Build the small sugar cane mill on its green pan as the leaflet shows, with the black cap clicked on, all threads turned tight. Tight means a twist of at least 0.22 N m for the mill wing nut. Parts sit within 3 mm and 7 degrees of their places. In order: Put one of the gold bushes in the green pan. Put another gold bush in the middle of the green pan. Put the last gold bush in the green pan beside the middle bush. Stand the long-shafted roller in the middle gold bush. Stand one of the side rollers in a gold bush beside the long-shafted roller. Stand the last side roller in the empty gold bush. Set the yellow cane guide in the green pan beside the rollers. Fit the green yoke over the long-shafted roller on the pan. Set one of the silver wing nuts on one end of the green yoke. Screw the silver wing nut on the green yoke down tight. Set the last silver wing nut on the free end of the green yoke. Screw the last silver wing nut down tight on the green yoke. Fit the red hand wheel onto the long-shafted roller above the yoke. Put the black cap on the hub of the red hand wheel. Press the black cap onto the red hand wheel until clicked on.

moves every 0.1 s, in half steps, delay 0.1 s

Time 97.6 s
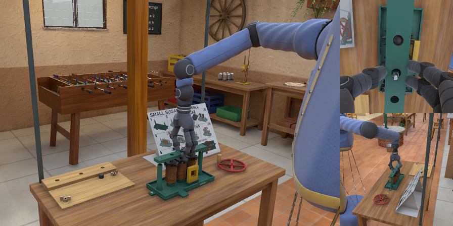C515 R518630563500600499564499423034t500471675i515527677m485527677e601501616

R500502496
R500502498
R502502498
R502502496
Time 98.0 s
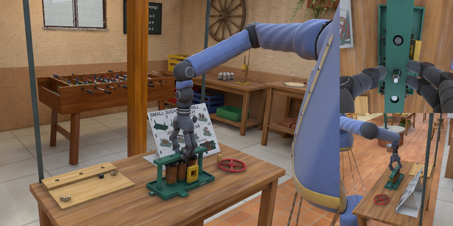C515 R518633563501600499564499423034t500471675i515527677m485527677e600502616

R502502496
hold
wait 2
R500500496t500515496i500488497m500488497
Rt500501500i500499500m500499500
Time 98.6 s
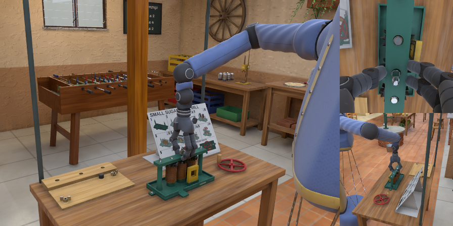C515 R518634563500600499564499423034t500471675i515527677m485527677e600503616

Rt500498500i500501500m500501500
Rt500498500i500503500m500503500
R502500498t500497500i500504500m500504500
hold
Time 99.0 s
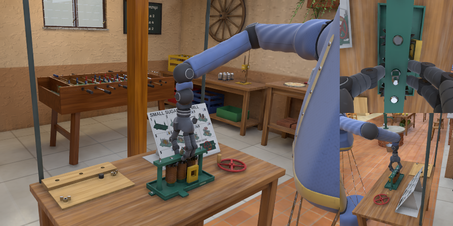C515 R518634563500600499564499423040t500468676i515530677m485530677e600503615

hold
Ri500502500m500502500
Rt500498500i500502500
Rm500502500
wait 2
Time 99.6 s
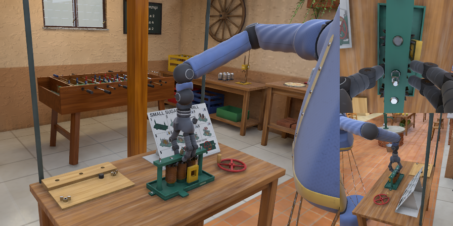C515 R518634563500600499564499423047t500465676i515534678m485534678e600503616

R500488496
R498472496
R483456488503502504500
R458446477509506511500e480478496
R432448464514508522500e459478489
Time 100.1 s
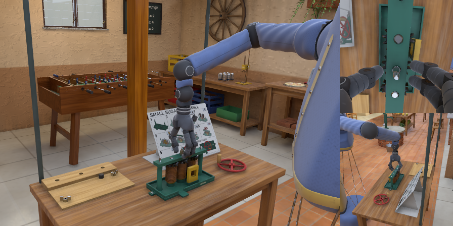C515 R515629562498600500563502422047t500465676i515534678m485534678e598500615

R413456455518512532500
R405470450520514539500
R401482450516514538500
R401494450512514536500e428518477
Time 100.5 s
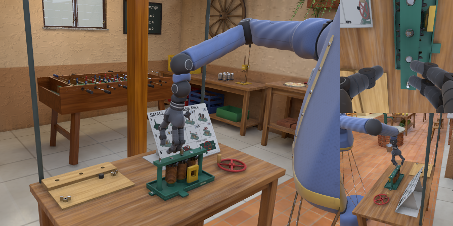C515 R494621552474595515551527418047t500465676i515534678m485534678e585499611

R399504450508514535500e431522474
R399510450502512532500e434528476
R399516452497512526500e436534476
R399518454494512519500e437536472
